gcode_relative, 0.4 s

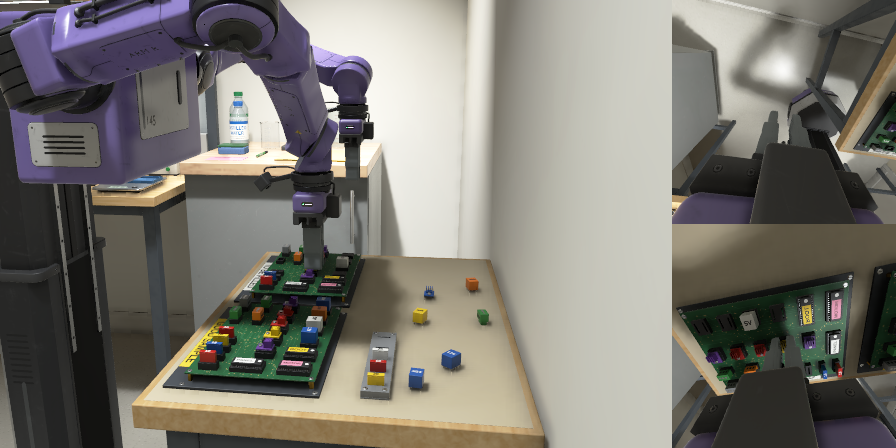R 380 -13 42, 0 0 -100, 0 -100 0, 9. L 403 365 127, 0 0 -100, 0 -100 0, 19. Base. Camera 560 -997 357, -14 96 -24, 99 14 -1

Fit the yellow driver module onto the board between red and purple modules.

T1 G91 G1 X0.1 Y0.0 Z0.0 A0.1 B0.3 C0.0 S23.6
